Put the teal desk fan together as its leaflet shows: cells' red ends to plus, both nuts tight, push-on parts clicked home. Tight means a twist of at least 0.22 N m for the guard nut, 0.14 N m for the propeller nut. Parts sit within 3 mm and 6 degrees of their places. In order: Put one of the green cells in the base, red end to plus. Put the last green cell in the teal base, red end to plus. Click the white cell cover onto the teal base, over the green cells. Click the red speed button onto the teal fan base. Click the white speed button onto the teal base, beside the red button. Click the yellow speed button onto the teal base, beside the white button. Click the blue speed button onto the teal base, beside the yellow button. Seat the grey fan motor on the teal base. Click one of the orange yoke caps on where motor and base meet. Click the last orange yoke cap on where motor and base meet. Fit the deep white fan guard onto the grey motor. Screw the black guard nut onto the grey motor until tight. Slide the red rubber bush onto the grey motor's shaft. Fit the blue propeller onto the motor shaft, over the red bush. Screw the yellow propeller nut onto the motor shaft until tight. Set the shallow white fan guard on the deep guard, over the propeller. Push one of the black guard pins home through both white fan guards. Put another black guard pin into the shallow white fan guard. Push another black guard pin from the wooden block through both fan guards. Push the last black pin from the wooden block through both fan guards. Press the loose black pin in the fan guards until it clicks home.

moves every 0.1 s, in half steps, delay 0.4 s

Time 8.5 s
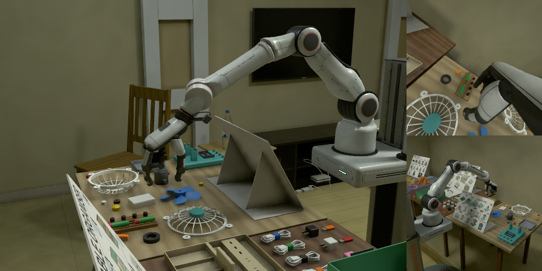C515 R467624570502600501406502466046t521520677i521613678m509562606r486557594l470555585e585519622

R488504497
R498500500
hold
hold
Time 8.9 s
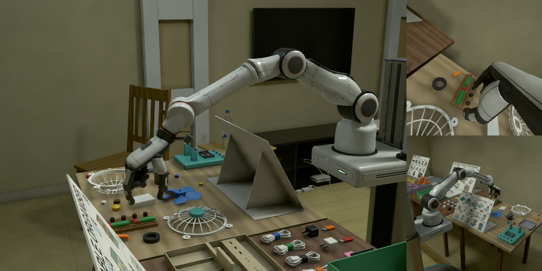C515 R453637566501600500407501465046t521520677i521613678m509562606r486557594l470555585e573538619

hold
hold
hold
hold
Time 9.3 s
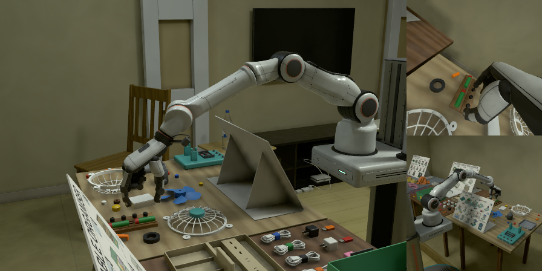C515 R452637566499600500406499465046t521520677i521613678m509562606r486557594l470555585e573538619

R504496502
hold
R502496502
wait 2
R504506496t500502500i500499500
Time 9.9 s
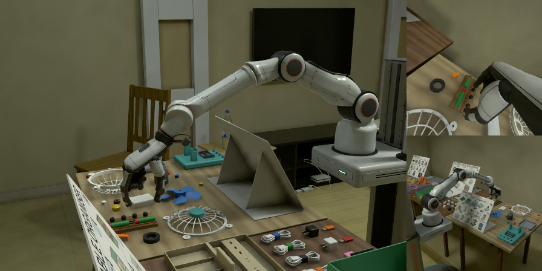C515 R452637566499600500406499465046t521520677i521613678m509562606r486557594l470555585e573537619

R507516490500498500500t500506500i501495500m500500498r500500498l500500498
R509530481t500501500i500499500m500500499r500500499l500501500
R510538477500498500500r500500501l500501500
R509540483500498500500m500500501r500500501l500500501
R504534494
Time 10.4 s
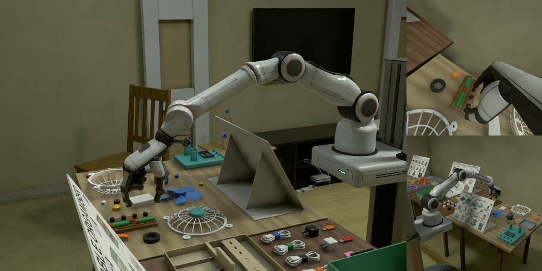C515 R453639565499600500407499464043t522522677i521611678m509562605r486557594l470555584e573538618

R502520500
R502512502
R502504502
hold
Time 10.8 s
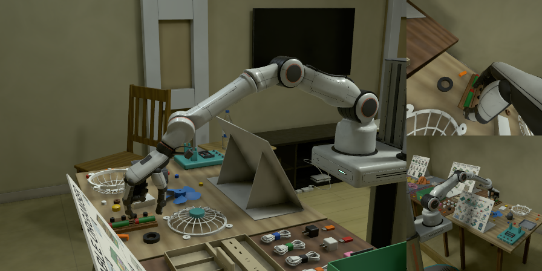C515 R454647561500600500407500463044t522522677i521611678m509562605r486557594l469556585e572542616

hold
Rt500504500i500497500
Rt500506500i500495500
Rt500506500
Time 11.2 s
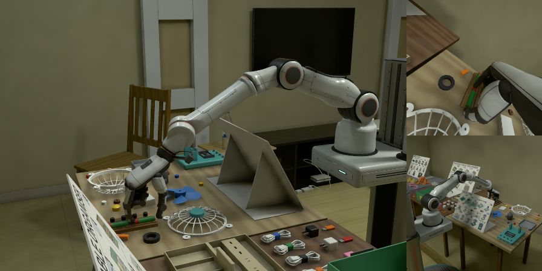C515 R454649561499600500407499463044t522521677i521611678m509562605r486557594l469556585e571543616

Rt499500500i501500500
Rt500504500i501496500m500500499r500500499l501500499
Rt500508499i501492499m500500496r500500496l501501496
Rt501512498i501488498m500499495
